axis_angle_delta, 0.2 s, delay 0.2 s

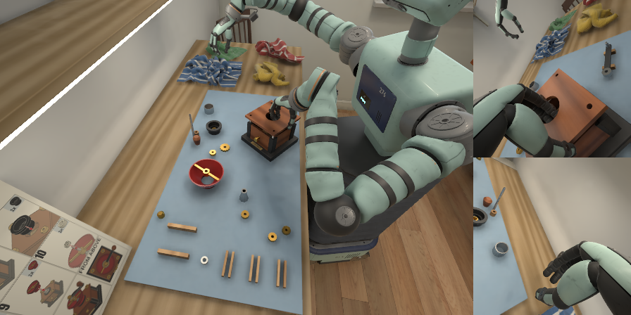R 570 -321 202, 0 0 -100, 97 26 0, 17, tips 12 24 105, 18 54 105, 3 54 105. L 404 11 125, 0 -3 -100, -57 82 -2, 35, tips 12 -8 105, 17 -55 106, 3 -55 105. Camera 598 555 594, -6 -65 -76, -100 9 0

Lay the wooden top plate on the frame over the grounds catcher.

right position: 0.0 0.0 0.0; gripper: 1.7; thumb: 0.0 0.0 0.0; index: 0.0 0.0 0.0; middle: 0.0 0.0 0.0
left position: -0.1 -0.1 -1.0; rotation: -0.96 0.09 -0.26 0.3; gripper: 2.0; thumb: 0.1 -2.1 -0.3; index: 0.0 1.5 -0.4; middle: 0.0 0.7 -0.2
